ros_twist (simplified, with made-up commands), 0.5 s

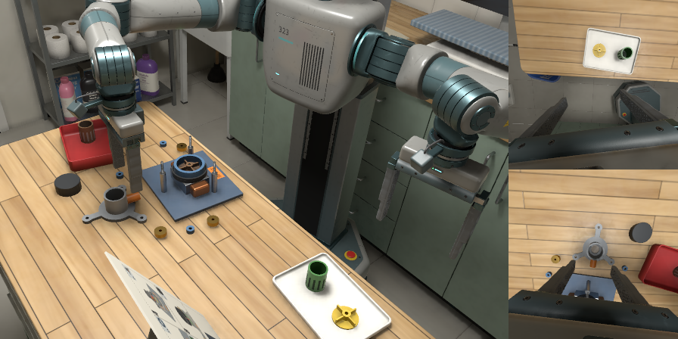R 686 -56 93, 0 0 -100, -30 -95 0, 86. L 500 519 167, 0 -1 -100, 0 -100 1, 128. Camera 1188 658 777, -63 -47 -62, -63 78 5

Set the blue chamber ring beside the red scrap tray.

right_twist: {linear: {x: -0.204, y: 0.071, z: 0.038}, angular: {x: 0.00, y: 0.00, z: 0.00}}
right_gripper: {position: 0.086}
left_twist: {linear: {x: 0.000, y: 0.000, z: 0.000}, angular: {x: 0.00, y: 0.00, z: 0.00}}
left_gripper: {position: 0.128}
